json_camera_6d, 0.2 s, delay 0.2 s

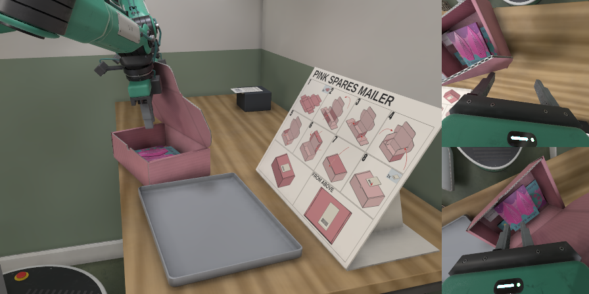R -180 -67 1000, 8 83 56, -6 -55 83, 22. L -184 -145 1203, 22 95 22, -5 -22 97, 89. Base. Camera 436, 0 -93 -36
{"right": {"position": [-0.180, -0.067, 1.000], "rotation": [-0.995, 0.104, -0.006, -0.062, -0.552, 0.832], "gripper": 0.022}, "left": {"position": [-0.184, -0.145, 1.203], "rotation": [-0.975, 0.223, -0.001, -0.051, -0.218, 0.975], "gripper": 0.089}, "base": [0.000, 0.000, 0.000]}

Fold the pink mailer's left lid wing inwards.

{"right": {"position": [-0.126, -0.056, 0.931], "rotation": [-0.998, 0.053, -0.024, -0.054, -0.716, 0.696], "gripper": 0.007}, "left": {"position": [-0.199, -0.092, 1.160], "rotation": [-0.987, 0.163, 0.003, -0.055, -0.351, 0.935], "gripper": 0.110}, "base": [0.000, 0.000, 0.000]}
